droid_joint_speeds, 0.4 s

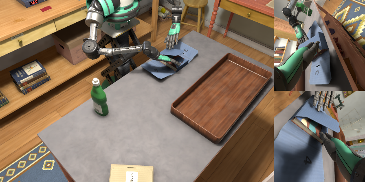R joints 52 50 -52 102 72 -58 -39, 534 -148 980, 32 -10 -94, 30 95 0, 29, tips 56 104 74, 27 143 97, 5 153 102, -18 145 97, -40 122 85. L joints 39 57 -44 128 63 -61 -30, 428 111 1003, 39 7 -92, -19 98 0, 28, tips 55 -104 75, 27 -143 97, 5 -150 106, -18 -145 97, -40 -123 85. Torso joints 323. Base. Camera 1133 -1047 1967, -46 49 -74, 73 68 0

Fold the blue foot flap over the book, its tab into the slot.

[0.00, 0.00, 0.00, 0.00, 0.00, 0.00, 0.00, 0.69, 0.000, 0.000, 0.000, 0.000, -0.003, 0.000, 0.000, 0.000, 0.000, 0.000, 0.000, 0.000, 0.000, 0.000, 0.000, -0.05, 0.02, -0.02, 0.02, -0.11, 0.08, 0.00, 0.68, 0.000, 0.000, 0.000, 0.000, 0.000, 0.000, -0.002, -0.003, -0.007, 0.000, 0.000, 0.000, 0.000, 0.000, 0.000, 0.000, 0.000, 0.000, 0.000]
